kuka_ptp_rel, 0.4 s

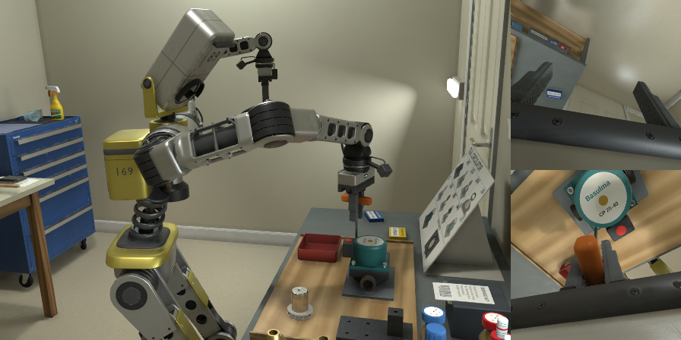R joints 112 24 -120 78 -65 76 82, 522 -142 176, 0 0 -100, -61 -80 0, 17. L joints 12 132 -1 93 133 -99 2, 311 448 404, 0 0 -100, 0 100 0, 110. Torso joints 400. Base. Camera 288 -1325 615, -1 97 -25, 100 0 -4

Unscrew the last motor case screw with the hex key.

R: PTP_REL {A1 1.81, A2 -1.53, A3 -3.84, A4 -0.56, A5 3.20, A6 -2.01, A7 38.97}
R: GRIP(0.0)
